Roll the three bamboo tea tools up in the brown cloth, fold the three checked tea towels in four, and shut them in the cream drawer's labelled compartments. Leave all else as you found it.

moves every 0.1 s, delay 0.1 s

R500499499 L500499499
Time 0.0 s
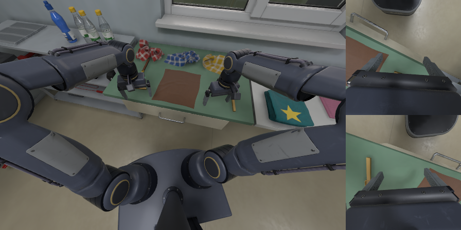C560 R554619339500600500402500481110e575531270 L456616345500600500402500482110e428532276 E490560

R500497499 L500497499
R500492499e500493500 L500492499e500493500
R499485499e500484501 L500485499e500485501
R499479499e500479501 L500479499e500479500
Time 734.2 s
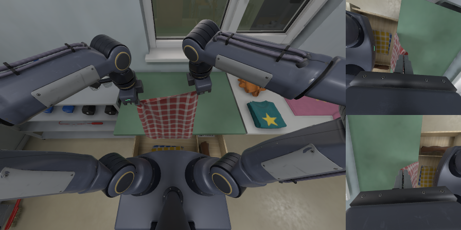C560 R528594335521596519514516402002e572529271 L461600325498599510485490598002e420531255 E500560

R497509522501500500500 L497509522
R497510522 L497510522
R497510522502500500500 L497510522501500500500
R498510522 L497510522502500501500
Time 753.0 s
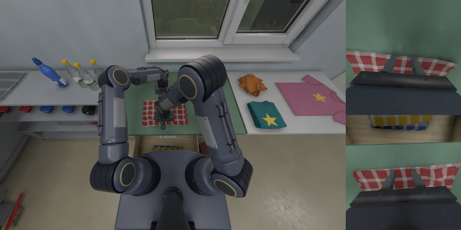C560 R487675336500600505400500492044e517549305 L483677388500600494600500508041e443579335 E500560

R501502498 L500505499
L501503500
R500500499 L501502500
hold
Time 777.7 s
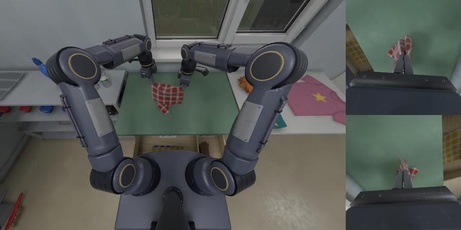C560 R516629370495600501475500403002e558543309 L468629384505600498525500597002e435550314 E500560

R507490482500513500500 L513491501501512500500
R506491482500512500500 L513492502500512500500
R506494483500512500500 L514494502500512500500
R505496484499512500500 L515495502500512500500
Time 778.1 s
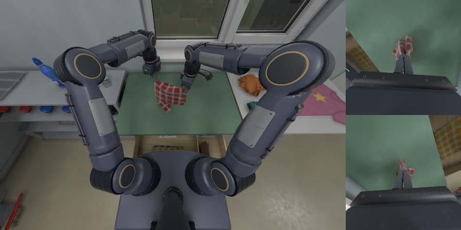C560 R519626363495600503457500410002e561538301 L473626385505600498543500590002e438551316 E500560

R505496484499512500500 L516496501500513500500
R505496485500513500500 L517497502500513500500
R504497485500513500500 L518496502500513500500
R504497484500513500500 L519497502500513500500
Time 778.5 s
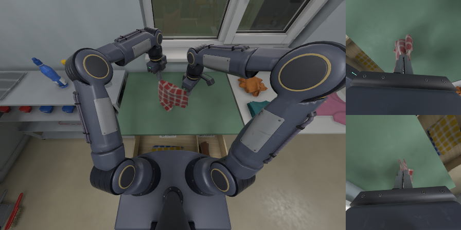C560 R521624357495600503441500419002e563535295 L480624386504600497559500581002e441553319 E500560

R505497484500514500500 L521497502501513500500
R504497484500514500500 L522497502501514500500
R504497485500514500500 L522497502500514500500
R504498486500514499500 L523498502500514500500
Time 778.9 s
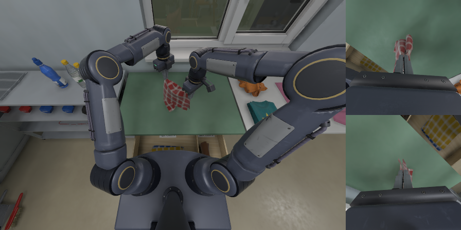C560 R523623350496600504426500433002e564533289 L489623388503600496574500567002e447556322 E500560

R504498487500513500500 L523499501500514500500
R503498487500513500500 L523499501500513500500
R503498488500513500500 L521498501500512500500
R503499490500513500500 L521499500501512500500
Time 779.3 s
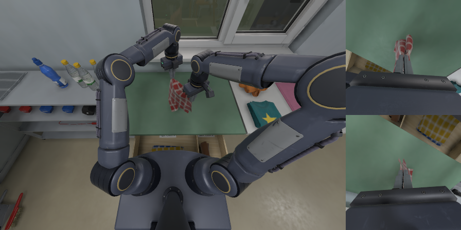C560 R524623345497600505414500449002e566531284 L499623389502600495586501551002e454561325 E500560

R504500491500512500500 L522500499501513499500
R503501491500512500500 L523500498500513499500
R503501491500512500500 L524501498500512500500
R504502491500512500500 L525503497500512500500
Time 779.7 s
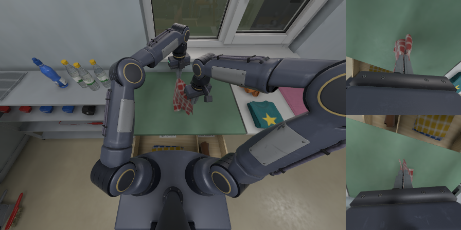C560 R526623342498600505406500466002e567530280 L509623389502600495594500534002e462565327 E500560

R504504492500513500500 L526504497500513500500
R503504493500512500500 L524504497500512500500
R502505493500510500500 L521505497501510500500
R502505494500509500500 L517505497501509500500
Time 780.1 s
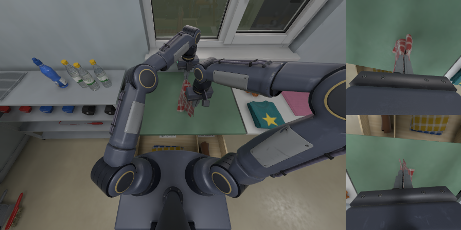C560 R528625338499600505401500484002e567530278 L520625388501600495599500516002e472571328 E500560

R501506495500508499500 L513505498500508500500
R500506498500506500500 L508506498500505500500
R499507499500504500500 L503508498500504500500
R497509498 L499509499
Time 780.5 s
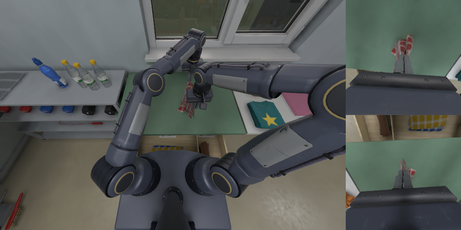C560 R528628337499600505400500494002e567530278 L525628388500600495600500506002e478575328 E500560

R495511498500502500500 L496511499500502499500
R494513499 L495513499
R492514499500501500500 L495514499500502500500
R492515499500501500500 L495515499
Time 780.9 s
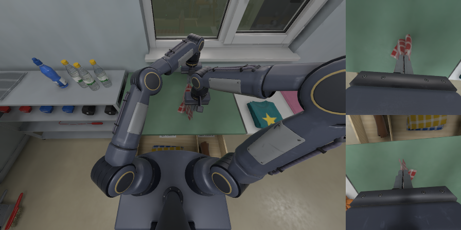C560 R527633337499600505400500497002e565530281 L524633388500600495600500503002e475574329 E500560

R491516499500502500500 L494515499500501500500
R491515499 L493515499
R492513499 L494513499500501500500
R493511499501501500500 L495511499
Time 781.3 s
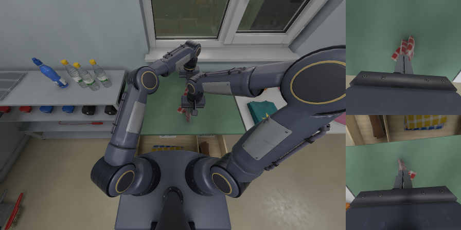C560 R523640337500600505400500499002e561531286 L522640388500600495600500502002e472575330 E500560

R495508499 L496509498
R496506499 L497506499
hold
hold
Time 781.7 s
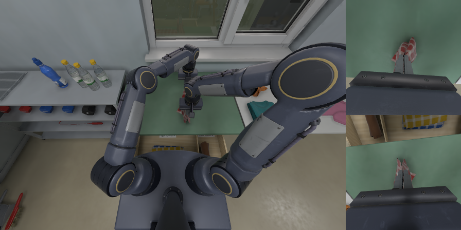C560 R521644337500600506400500499002e558532289 L521644388500600495600500501002e471575331 E500560

L499499499500501500500
hold
hold
hold
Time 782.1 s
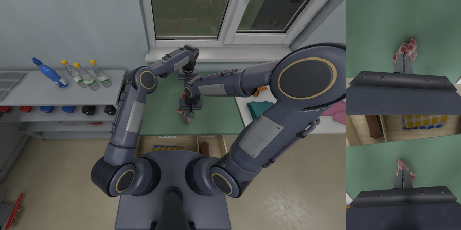C560 R521644337500600506400500499002e558532289 L520644388500600495600500501002e471575331 E500560

hold
R499500499
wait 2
R499499499
hold
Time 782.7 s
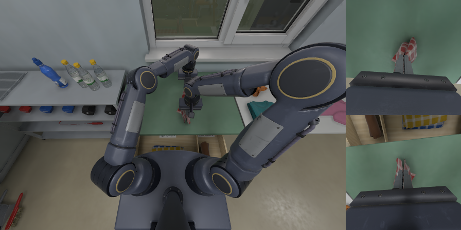C560 R521644337500600506400500499002e558532289 L520644388500600495600500501002e471576331 E500560

hold
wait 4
R496501499 L496500499
R493502499 L493502499
R489503499 L489503499
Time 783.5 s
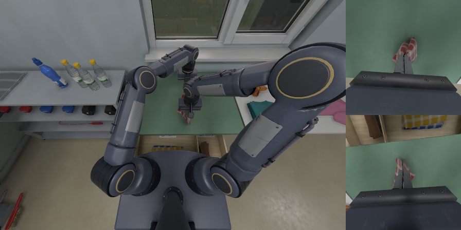C560 R520644337500600505400500499002e557532290 L519644388500600495600500501002e470575331 E500560

R487503499 L487503498
R486504500 L486504499
R486506500 L486506499
R486507499 L486507499
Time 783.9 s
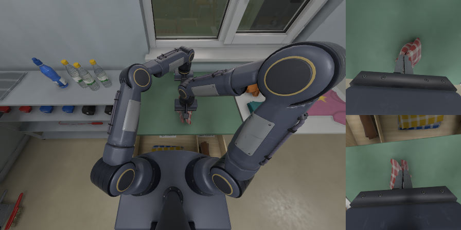C560 R514646337500600505400500499002e553533292 L514646388500600494600500500002e466573331 E500560

R487508499 L486508499
R487510499500500499500 L487509499500500499500
R486512499 L486511499
R485512499 L485512499500500499500
